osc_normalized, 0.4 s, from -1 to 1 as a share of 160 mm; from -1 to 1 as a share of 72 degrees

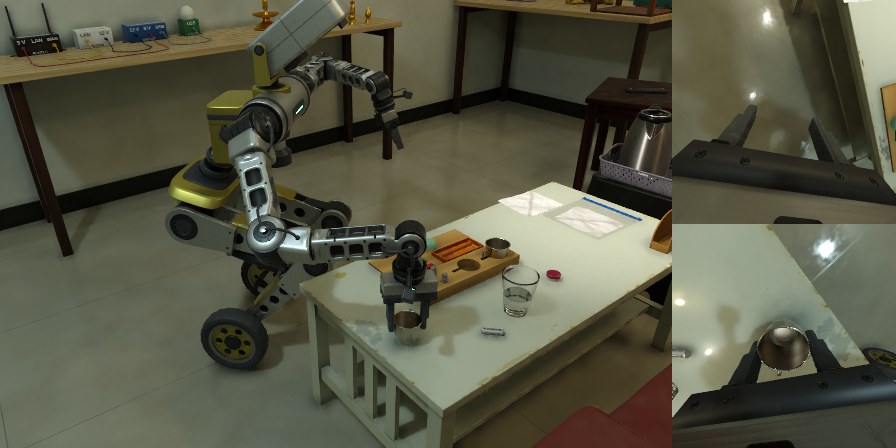R 446 -457 44, 0 0 -100, -96 -28 0, 59. L 356 329 173, 34 0 -94, 23 -97 8, 74. Base. Camera 491 -1382 780, -18 86 -47, 98 19 -3

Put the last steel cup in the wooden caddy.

[0.005, 0.006, 0.060, 0.000, -0.006, 0.006, 0.08, 0.000, 0.000, 0.000, 0.000, 0.000, 0.000, -0.34, 0.000, 0.000, 0.000]
